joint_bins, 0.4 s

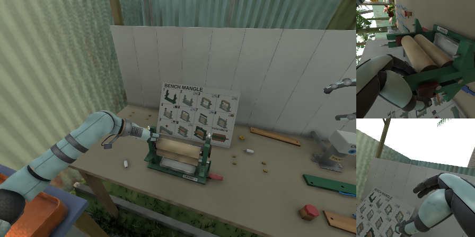R joints 6 63 51 112 125 -79 36, 401 -425 412, 48 62 -62, 80 -2 60, 62, tips 13 2 104, 17 77 106, 3 76 105. L joints 55 42 -35 93 106 -67 -67, 568 72 173, 64 -28 -71, 38 92 -2, 39, tips 12 -14 104, 17 -64 105, 3 -67 105. Torso joints 272. Base. Camera 134 -8 576, 81 -7 -58, -8 -100 1

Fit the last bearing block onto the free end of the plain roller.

128 128 128 128 128 128 128 195 128 128 128 128 128 128 128 128 128 127 137 130 140 131 126 136 135 128 128 128 129 127 127 128 128 128 128 128 128 128
